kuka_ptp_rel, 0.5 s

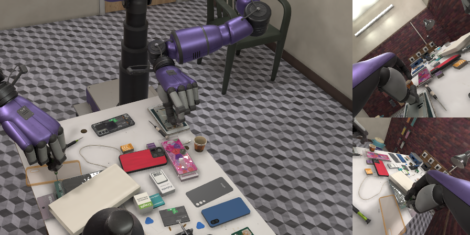R joints 94 75 -98 84 115 -43 -33, 811 -666 114, 7 10 -99, 86 50 11, 0, tips 25 73 217, 42 93 220, 10 94 219, -18 75 98, -39 74 89. L joints 77 2 -106 99 -5 -93 104, 764 -168 58, 62 -6 -78, -78 8 -62, 13, tips 30 -54 196, 30 -110 198, 11 -76 129, -17 -70 116, -37 -68 104. Torso joints 398. Camera 1810 -852 1126, -65 42 -64, 48 87 8

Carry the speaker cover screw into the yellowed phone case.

R: PTP_REL {A1 0.03, A2 1.09, A3 0.06, A4 1.72, A5 -0.80, A6 0.21, A7 0.89}
L: GRIP(12.7)
